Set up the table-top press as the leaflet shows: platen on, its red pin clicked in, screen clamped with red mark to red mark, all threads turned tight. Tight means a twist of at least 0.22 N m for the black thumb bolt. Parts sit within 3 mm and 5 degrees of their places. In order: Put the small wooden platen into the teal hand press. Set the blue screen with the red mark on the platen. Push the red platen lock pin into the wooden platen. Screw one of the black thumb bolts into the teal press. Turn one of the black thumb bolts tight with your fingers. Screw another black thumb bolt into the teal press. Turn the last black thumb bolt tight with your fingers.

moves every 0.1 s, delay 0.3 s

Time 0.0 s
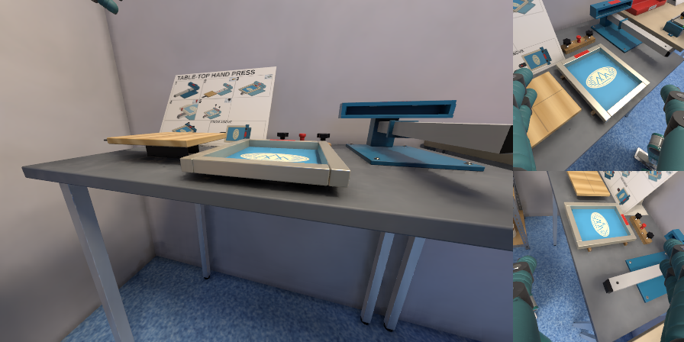C517 R565446268443552563553465577126t500425646i512574647m488574647e637473260 L454453316577545545553494416126t500575645i512426647m488426647e367439228

hold
B498498495
B492492482
B484485465
B476479449
B471475439
B469473435
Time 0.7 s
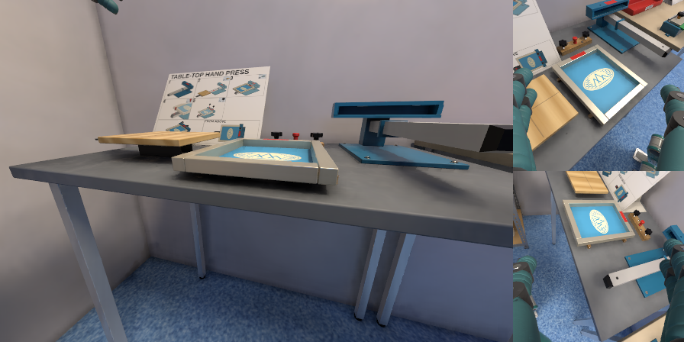C517 R565446268443553563553465577126t500425646i512574647m488574647e638473259 L453454316577545545553494416126t500575645i512426647m488426647e368439228

B470474437
B474478444
B480483456
B488489473
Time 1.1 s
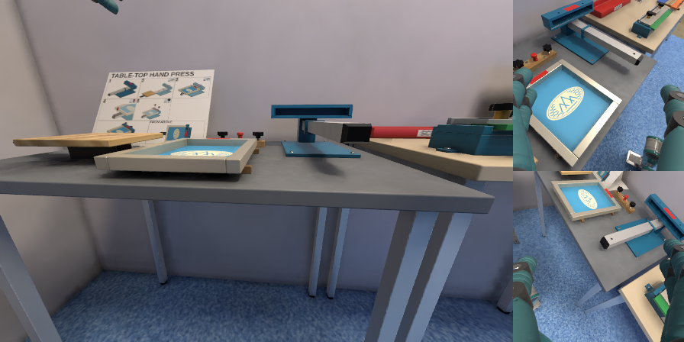C517 R565446268443552563553465577126t500425646i512574647m488574647e637473260 L454453316577546545553494416126t500575645i512426647m488426647e367439228

B496496489
hold
hold
hold
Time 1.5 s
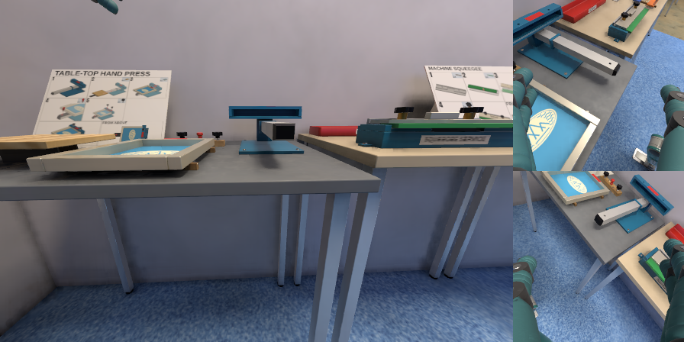C517 R565446268442552563553465577126t500425646i512574647m488574647e637473260 L454453316577546545553494416126t500575645i512426647m488426647e367439228

hold
hold
hold
hold
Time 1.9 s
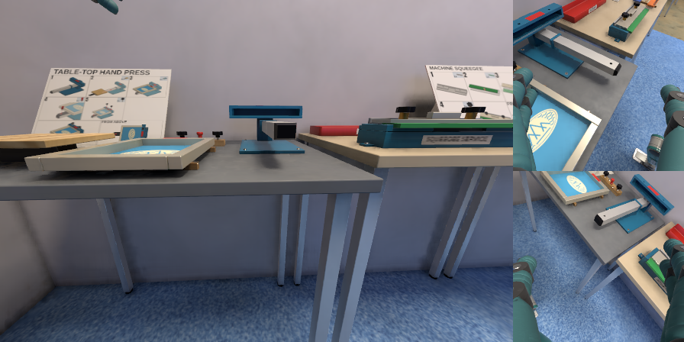C517 R565446268443552563553465577126t500425646i512574647m488574647e637473260 L454453316577545545553494416126t500575645i512426647m488426647e367439228

R500498500 L500497500
R500492499e498491504 L500491499e500493499
R500485498501500500500e497483507 L500484499501500500500e500485499
R500479498e496478506 L500477499e499482500
R500474499e497474504 L501473499e498484503
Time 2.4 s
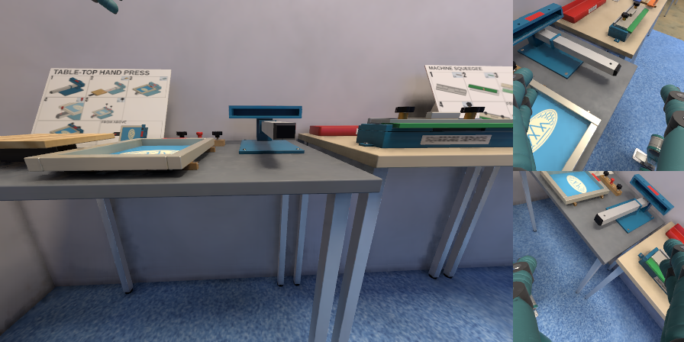C517 R565446268443552563553465577126t500425646i512574647m488574647e637472260 L453453316577545545553494416126t500575645i512426647m488426647e367438228

R500472499501500500500e497473502 L500472499501500500500e498485503
R500476499e497477501 L500475499e498487503
R500479499e497480501 L501477498e498489504
R500479499e497481501 L500479499e497491505
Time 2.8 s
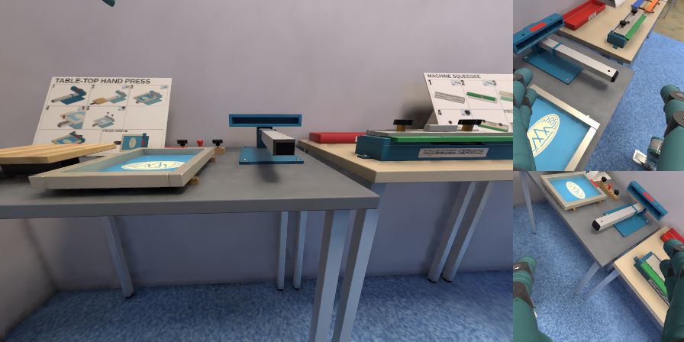C517 R565445266443552564553464577126t500425646i512574647m488574647e636470261 L454451314577545546553495416126t500575645i512426647m488426647e367440227

R500478499e496480501 L500478499e497491506
R500478499e495481502 L500477499501500500500e498491506
R500479500501500500500e494482502 L500478500e499492506
R500481500e494484501 L500481500e500495508
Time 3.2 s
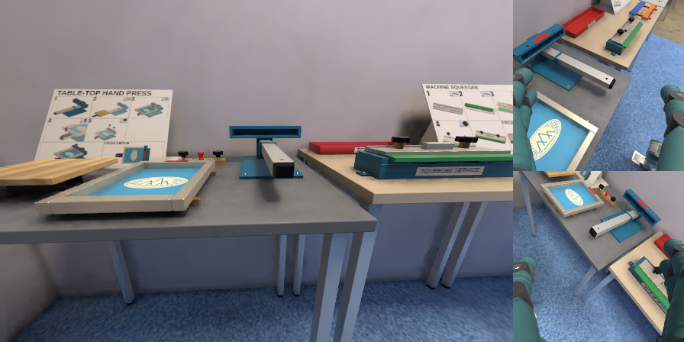C517 R565446264442551564553464577126t500425646i512574647m488574647e634471260 L454451312577544546553495415126t500575645i512426647m488426647e366447228

R500483501e493487501 L500485501e502499509
R500487502499500500500e491491501 L500489502499500500500e503501508
R500494504498500500500e489499502 L500497504498500501500e504504508
R500500504498500500500e493503502 L500504504e503508507
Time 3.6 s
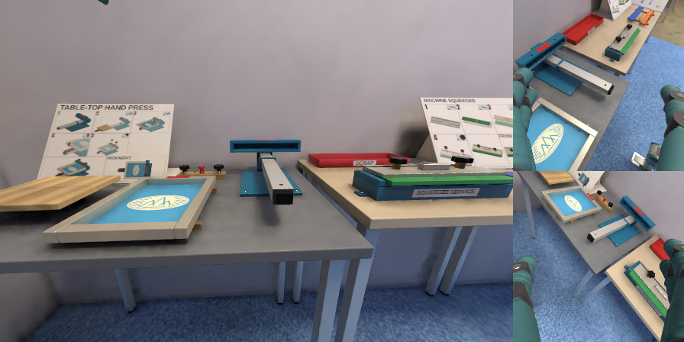C517 R565449263442551564553463577126t500425646i512574647m488574647e632476259 L454454311577544546553496415126t500575645i512426647m488426647e366457230

R500502503 L500505503499500500500
hold
hold
hold
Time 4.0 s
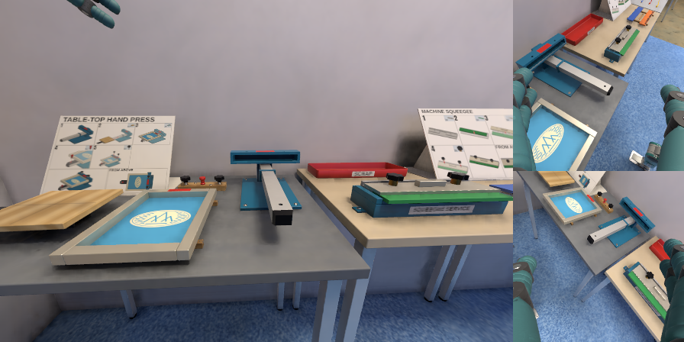C517 R565455264442552563553466578126t500425646i512574647m488574647e628485259 L454462312577546545553494415126t500575645i512426647m488426647e367468232

L500498499
L501497499499500498500
L504495499497499495500
L506493498495499490500
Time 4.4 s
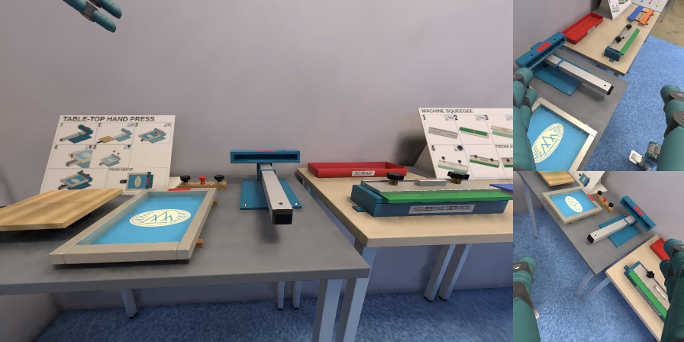C517 R565454264442552563553465577126t500425646i512574647m488574647e629484259 L454461312577545545553494415126t500575645i512426647m488426647e367467232

L508491498492500486500
L509487498489499481500
L509483499487499477500
L507479500484499473500e501514502
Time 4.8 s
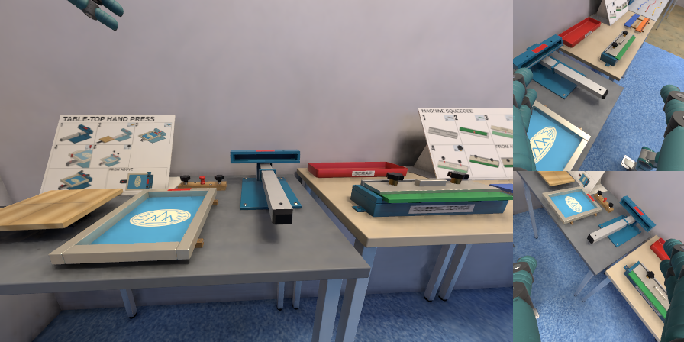C517 R565454264442552563553465577126t500425646i512574647m488574647e629484259 L456459311581539543552484416126t500575645i512426647m488426647e367469233

L503475502480498470500
L497472505477498466500
L490472509475498462500
L481472514472498459500e502526499
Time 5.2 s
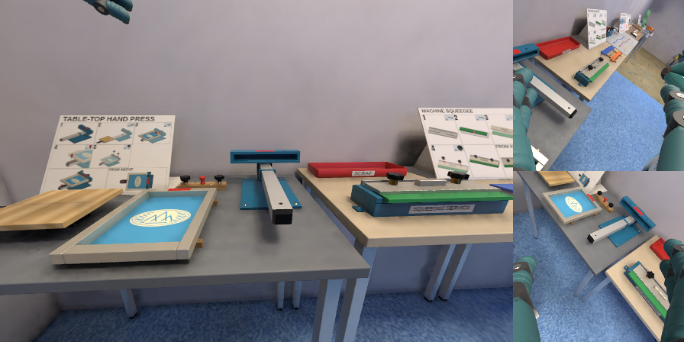C517 R565454264442552563553465577126t500425646i512574647m488574647e629484259 L459451311591516539541449425126t500575645i512426647m488426647e367475234

L471475520469498457500e502526496
L460481525466499454500e503529495
L450489529465499452500e504532493
L440501533464499451500e504533491
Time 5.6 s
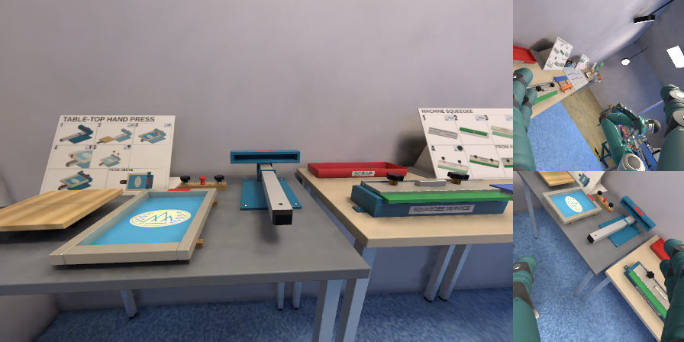C517 R565454264442552563553465577126t500425646i512574647m488574647e629484259 L453438316588478543500411455126t500575645i512426647m488426647e368486233

L433514534463499450500e505532488
L430529533464499449500e506532485
L428541529465498449500
L430556524465498451500
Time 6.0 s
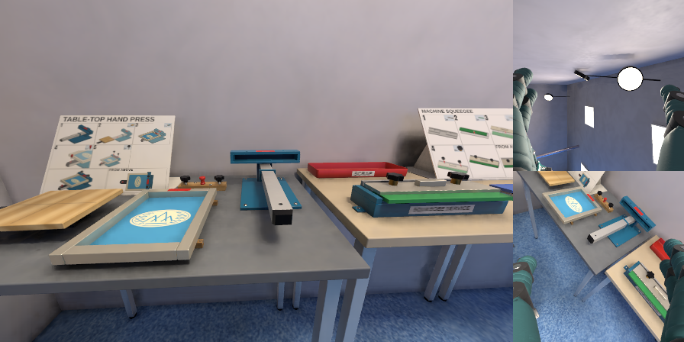C517 R565454264442552563553465577126t500425646i512574647m488574647e629484259 L428435329559451564435424501126t500575645i512426647m488426647e370499229

L434565516467498453500
L440571507469497456500e505523475
L447573498471497459500e505521475
L456572490473497462500e505517474
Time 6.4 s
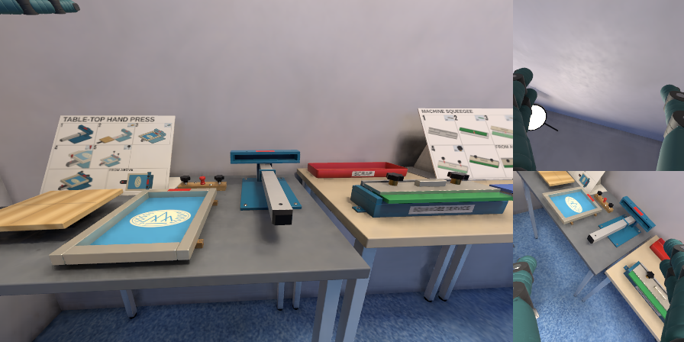C517 R565454264442552563553465577126t500425646i512574647m488574647e629485259 L396456341521460589402497522126t500575645i512426647m488426647e372511220

L464569484475497465500e505513474
L472564479477498468500e504510474
L479560475479499470500e503509475
L485551473481500473500e503507477
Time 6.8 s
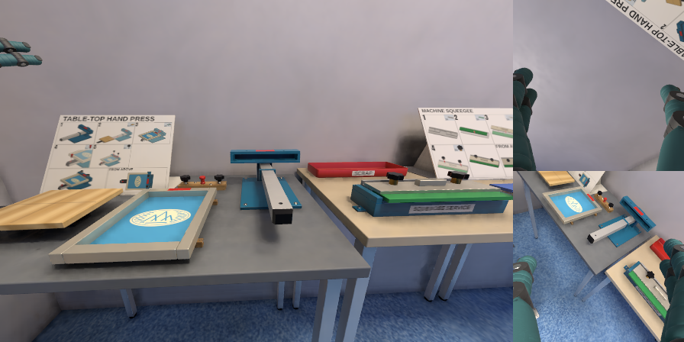C517 R565454264442552563553465577126t500425646i512574647m488574647e629484259 L374488338502493600421561506126t500575645i512426647m488426647e374518208

L489543472483500475500e503504478
L493534472486500478500e502501480
L497530473488501480500e502501481
L499524476490501483500e502501484
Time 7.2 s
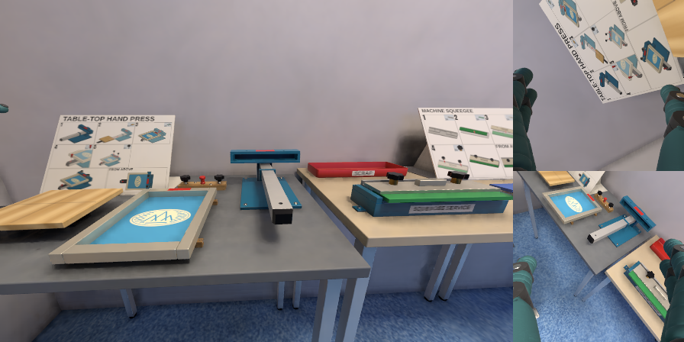C517 R565454264442552563553465577126t500425646i512574647m488574647e629484259 L366514327505521598455588483126t500575645i512426647m488426647e376521198

L499517480492501486500
L500513483494501489500
L501509487495501492500
L501506492497500494500
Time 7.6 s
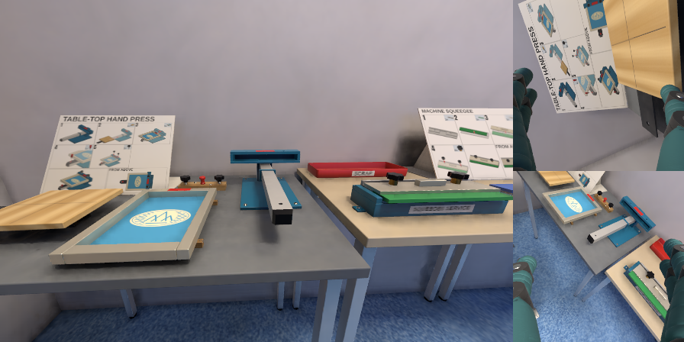C517 R565454264442552563553465577126t500425646i512574647m488574647e629484259 L365526316514534593482593469126t500575645i512426647m488426647e377521190

L500502496499500497500
hold
L500500500
hold
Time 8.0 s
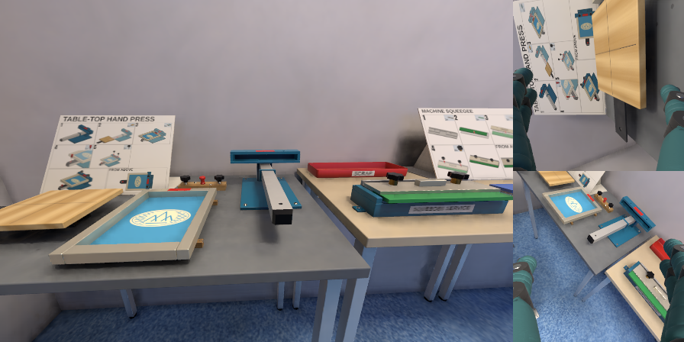C517 R565454264442552563553465577126t500425646i512574647m488574647e629484259 L365530311519537591492593464126t500575645i512426647m488426647e377522188

hold
R487485514496494500500t500507500i500494500m500494500e510490486 L500501500t500493500i500507500m500507500
R474471529493488501500t500512500i500488500m500488500e518476474 L500502500t500488500i500512500m500512500
R468472538494488502500t500511500i500489500m500489500e512468481 L500503500t500489500i500512500m500511500
R463479540495489502500t500509499i500490499m500490499e501468500 L500504500t500491500i500511500m500511500
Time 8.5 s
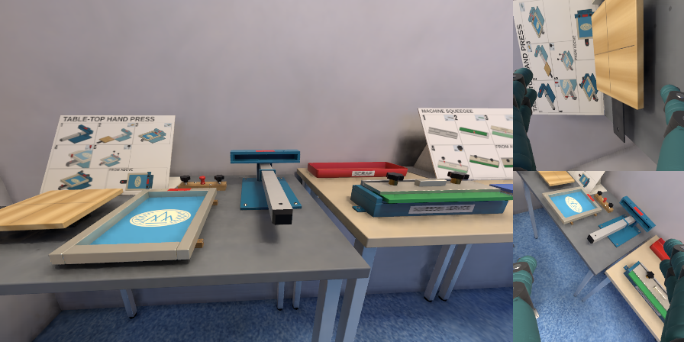C517 R563452266440554559550467580126t500426646i512572647m488572647e630483257 L365530310519537591492593464126t500574646i512428647m488428647e377522188

R459485539496491502500t500507500i500489500m500489500e492470513 L500502501t500493500i500511500m500511500
R457491538497492502500t500506500i500489500m500489500e485476523 L499502501t500494500i500511500m500511500
R455496536498492502500t500506500i500488500m500488500e478485533 L499502500t500494500i500511500m500511500
R453502535497493502500t500506500i500489500m500489500 L500504500t500494500i500511500m500511500
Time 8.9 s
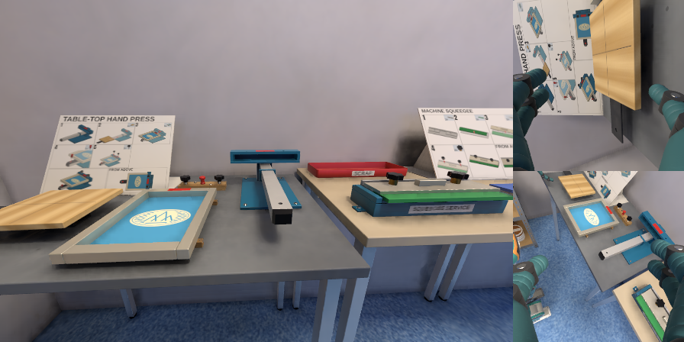C517 R547442282431558543536476590100t500440646i512558647m488558647e632468255 L365531311519537591492593463101t500560646i512443647m488443647e378522188

R451505532498494502500t500507500i500489500m500489500 L500502500t500493500i500511500m500511500
R450509529498494502500t500508500i500488500m500488500 L500502500t500492500i500511500m500511500
R450514526498494501500t500509500i500488500m500488500 L500502500t500491500i500512500m500512500
R450516524498494501500t500509500i500490500m500490500 L500502500t500491500i500512500m500512500
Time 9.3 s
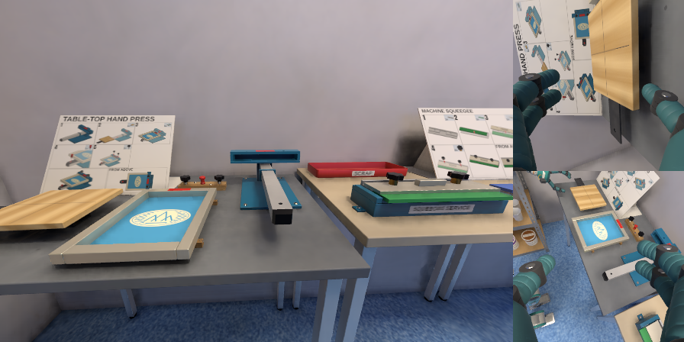C517 R527443297426559533527481594080t500447646i512544647m488544647e620463270 L365532311519537591492593464080t500553646i512456647m488456647e378523188

R449519521498495501500t500509500i500495500m500495500e466506525 L500503500t500491500i500512500m500512500
R449522519498495502500t500509500i500497500m500497500e467507522 L500503500t500491500i500511500m500511500
R450524516498495502500t500507500e465511520 L500502500t500489500i500506500m500506500
R450527514497495501500t500507499i500492499m500492499 L500503500t500488500i500504500m500504500
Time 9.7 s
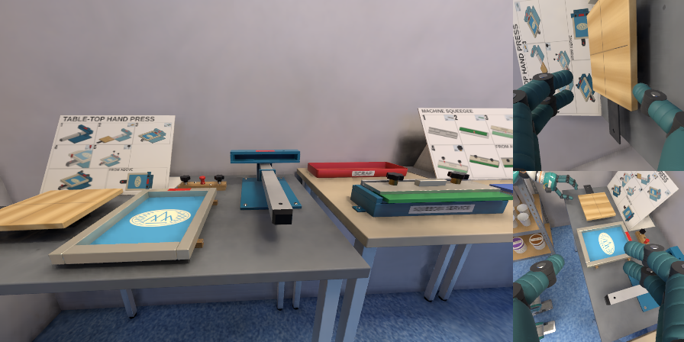C517 R505450307423559524518485597058t500458646i512532647m488532647e604465283 L365534311519537591492593463056t500542646i512470647m488469647e378523188

R450527510498494501500t500503500i500499500m500499500 L500502500t500487500
R450531508498494501500t500507499i500495499m500495499 L500504500t500493498i500507498m500507498
R451532506498495502500t500503500i500503500m500503500 L500503500t500496500i500501500m500501500
R452532503497495502500i500502500m500502500 L500502500t500498500
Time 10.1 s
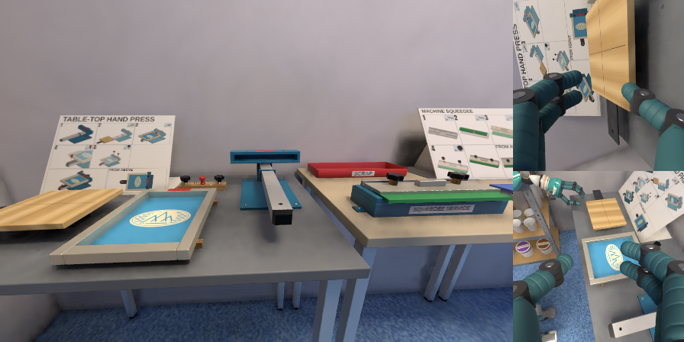C517 R483461312421559515510489599045t500466645i512528646m488528646e589471291 L365535311519537591492593464036t500529646i512476647m488476647e379524188

R454534501497494501500 L500502500
R455534499497494501500t500499500 L500502500m500499500
R455535496497494502500 L500503500i500499500
R455535494497493502500 L500503500
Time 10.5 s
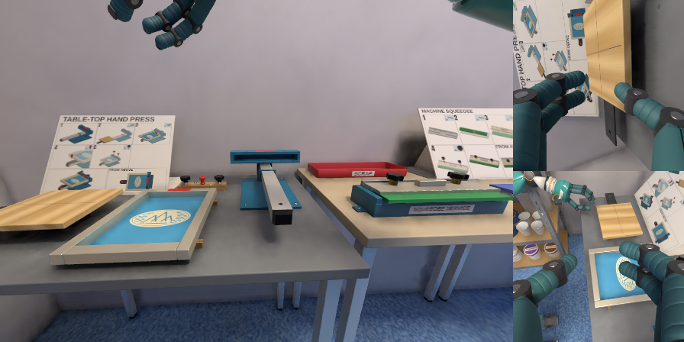C517 R462475314419558505502493600044t500469645i512530646m488530646e572479295 L365536311519537591492593464030t500525646i512478647m488478647e379524188

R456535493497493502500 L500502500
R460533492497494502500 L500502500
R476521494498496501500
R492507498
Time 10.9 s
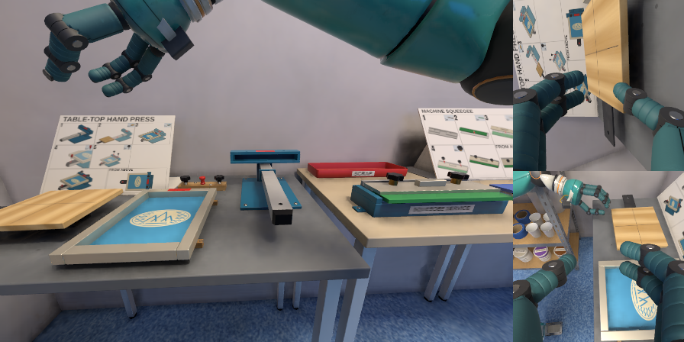C517 R442491311418557493491498600045t500468645i512530646m488530646e556487294 L365537311519537591492593464030t500524646i512477647m488477647e380525188

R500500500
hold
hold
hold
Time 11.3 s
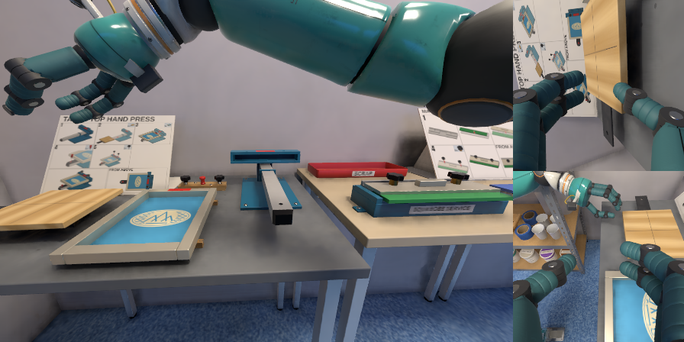C517 R436497309418556489487500599045t500468645i512530646m488530646e551490293 L365537311519537591492593464030t500524646i512477647m488477647e380525188

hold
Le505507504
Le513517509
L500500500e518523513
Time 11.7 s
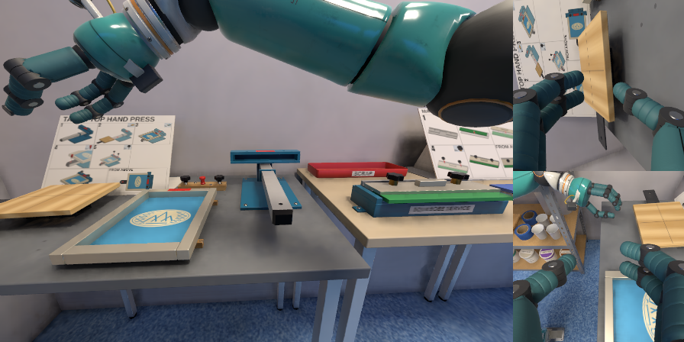C517 R436497309418556489487500599045t500468645i512530646m488530646e551490293 L365537311519537591492593464030t500524646i512477647m488477647e380525188

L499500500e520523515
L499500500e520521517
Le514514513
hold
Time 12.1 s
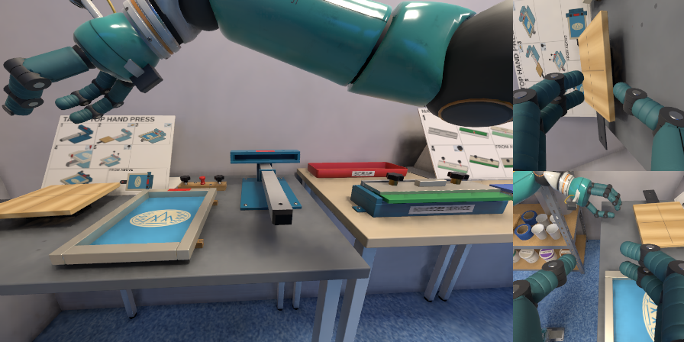C517 R436497309418556489487500599045t500468645i512530646m488530646e551490293 L365537311519537591492593463030t500524646i512477647m488477647e387534193

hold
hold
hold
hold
